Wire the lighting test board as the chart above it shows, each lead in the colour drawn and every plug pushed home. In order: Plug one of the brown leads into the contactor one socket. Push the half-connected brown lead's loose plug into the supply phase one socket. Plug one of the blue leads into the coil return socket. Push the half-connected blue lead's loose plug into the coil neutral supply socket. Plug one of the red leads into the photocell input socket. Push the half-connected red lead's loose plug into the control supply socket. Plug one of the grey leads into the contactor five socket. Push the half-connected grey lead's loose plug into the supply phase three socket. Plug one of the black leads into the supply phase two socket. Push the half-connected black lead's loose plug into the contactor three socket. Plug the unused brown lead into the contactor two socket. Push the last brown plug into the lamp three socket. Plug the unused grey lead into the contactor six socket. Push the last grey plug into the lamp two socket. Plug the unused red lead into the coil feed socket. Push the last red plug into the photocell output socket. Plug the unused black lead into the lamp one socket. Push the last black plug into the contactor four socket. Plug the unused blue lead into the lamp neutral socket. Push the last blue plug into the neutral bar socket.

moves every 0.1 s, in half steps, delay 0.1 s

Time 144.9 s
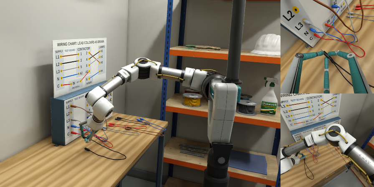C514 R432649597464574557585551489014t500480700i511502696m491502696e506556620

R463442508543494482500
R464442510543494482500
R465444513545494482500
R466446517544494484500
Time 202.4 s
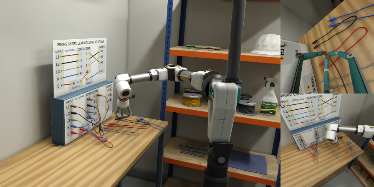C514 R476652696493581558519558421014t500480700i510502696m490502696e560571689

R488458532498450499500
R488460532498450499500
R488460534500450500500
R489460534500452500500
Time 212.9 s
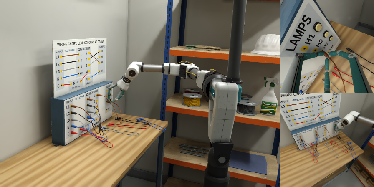C514 R454633718449582527579557476027t500481699i518510699m482510700e580567695

R521494490i497498500m502498500
R520488486i494496499m505496499
R520468473m504497499
R521446459
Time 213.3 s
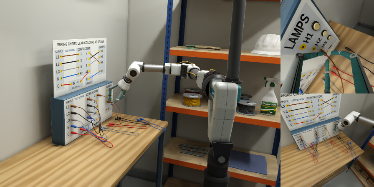C514 R456633717449582527579557476028t500481699i518511700m482511700e582567696

R508422437497500501500t500499500i499499500
R493410421497498501500
R481406406496496501500
R477408394497494501500
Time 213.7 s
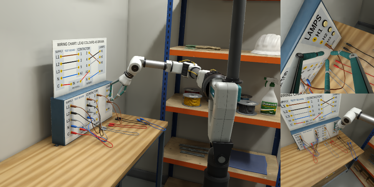C514 R457621708449582526579557476027t500480699i517510699m482510700e584566696

R481420384496494501500
R483436377497494501500e461478490
R477466372497494501500e454482487
R468494371497494501500e446484484
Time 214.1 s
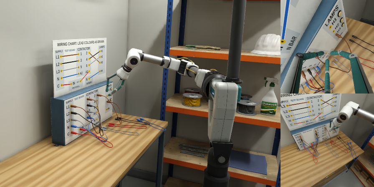C514 R453609689447582523579557477027t500480699i517510699m482510700e578563695

R461534386496494501500
R460562405496494501500
R473594435496494501500
R490612464497494501500
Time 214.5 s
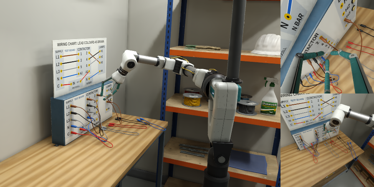C514 R447615671446582519579557479027t500480699i517510699m482510700e569561692

R512622496497494501500
R528626517497494503500
R540626532495494502500
R544624537496494501500e550528516
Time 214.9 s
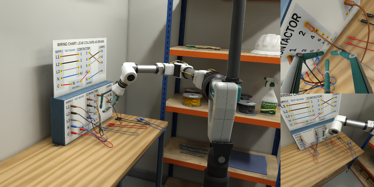C514 R448635670445582517580557480027t500480699i517510699m482510700e569566692

R535608538
R526588533497496501500
R515556523
R509530510
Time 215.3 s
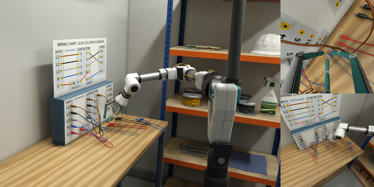C514 R453653677445582513580557481027t500480699i517510699m482510700e576571694

hold
R500502500
R501500498
hold
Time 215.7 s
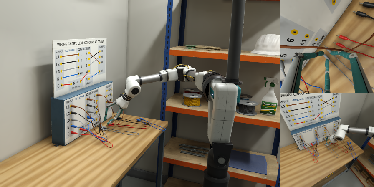C514 R454655677444582513580557481027t500480699i517510699m482510700e576572694

hold
hold
R486512508500502500500
R471526515
R465540519
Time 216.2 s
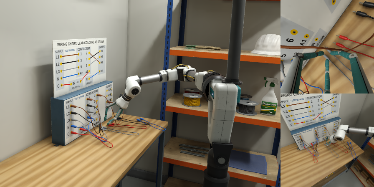C514 R453656678444582513580557481027t500480699i517510699m482510700e575572694

R469546516502502501500
R481542510
R490538503
R498526499
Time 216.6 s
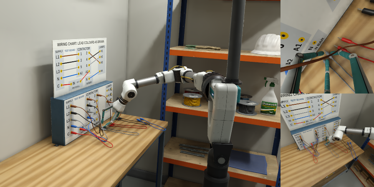C514 R448663681445582514580557480027t500480699i517510699m482510700e570574693

hold
hold
Ri501502501
Ri501503501m499503501
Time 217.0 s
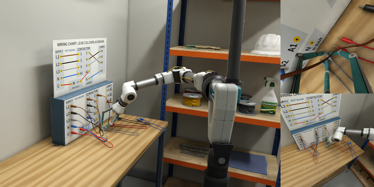C514 R447665681444582514579558480025t500480699i517508699m483508699e569575692

hold
Ri476488490m524488490
hold
hold
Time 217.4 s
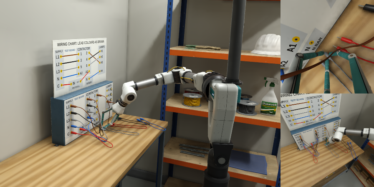C514 R447666681445582514580557480015t500480699i510503696m490503697e569575692

Ri484498495m516498495
Ri485500495m515501495
Rt500500501i485501495
Rt500501500i485500495m515500495
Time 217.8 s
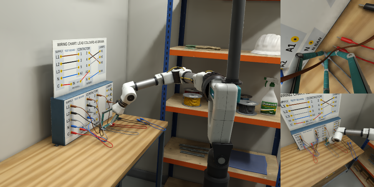C514 R447666681445582514580557480014t500480700i510502696m490502696e569575692

hold
hold
hold
R506468502490500503500
R512440509482500504500
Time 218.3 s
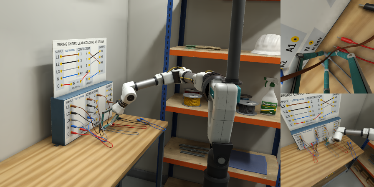C514 R447666681444582514580557480014t500480700i510502696m490502696e569575692

R518418521471504509500
R519412528464506510500
R519410524459510513500
R514406514457512514500
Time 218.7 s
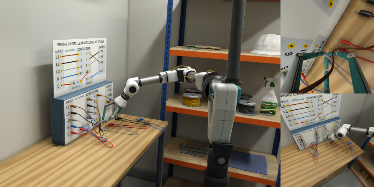C514 R449655684441581503577556470014t500480700i510502696m490502696e576574694

R512404502457512514500
R510408495457512514500
R499420496463510514500
R490436498471508511500
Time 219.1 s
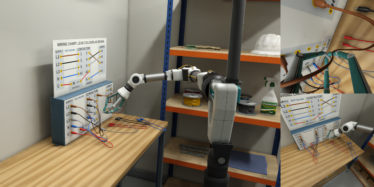C514 R451640684435575488570552451014t500480700i510502696m490502696e585573696

R483460500483506506500
R483478500
R485490501
R489494500499500502500
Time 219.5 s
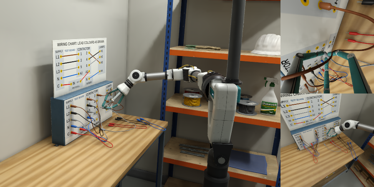C514 R447633684432572483566549444014t500480700i510502696m490502696e586573696

hold
R498496499
hold
hold
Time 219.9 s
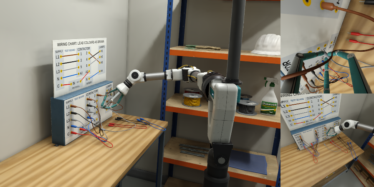C514 R446633685432571482566550444014t500480700i510502696m490502696e585573696

hold
hold
hold
hold
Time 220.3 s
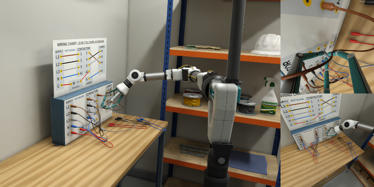C514 R446633685432571482566550444014t500480700i510502696m490502696e585573696

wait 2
R494496500501494503500
R485496501501490504500
R480498503502490505500
R480498503501492503500
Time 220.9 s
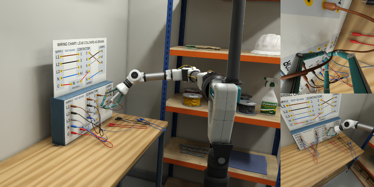C514 R445633685432571481567550445014t500480700i510502696m490502696e584574696

R482496504
R483494505e482498496
R485492505
R485492505
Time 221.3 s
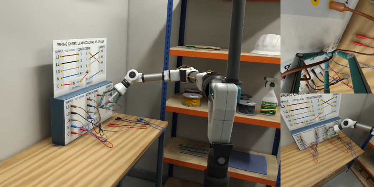C514 R442633686432570479568551448014t500480700i510502696m490503696e581574695

hold
R491494501
hold
hold
